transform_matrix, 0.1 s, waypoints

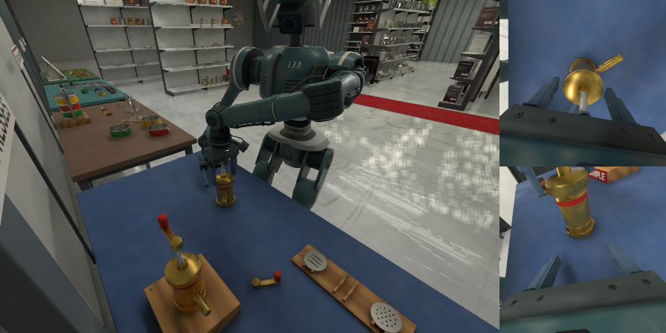R 383 -84 28, 41 78 -47, 89 -46 0, 84. L 430 7 114, 0 2 -100, 100 -2 0, 82. Base. Camera 849 497 545, -64 -57 -52, -66 75 -1
right matrix: 0.216 0.887 0.409 0.383 0.419 -0.462 0.782 -0.084 0.882 0.002 -0.471 0.028; gripper: 0.084
left matrix: 0.017 1.000 0.002 0.430 1.000 -0.017 0.016 0.007 0.016 0.002 -1.000 0.114; gripper: 0.082
base: 0.000 0.000 0.000

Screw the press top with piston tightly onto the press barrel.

left matrix: 0.026 1.000 -0.001 0.429 1.000 -0.026 0.014 0.007 0.014 -0.001 -1.000 0.115; gripper: 0.061
base: -0.001 0.000 0.000
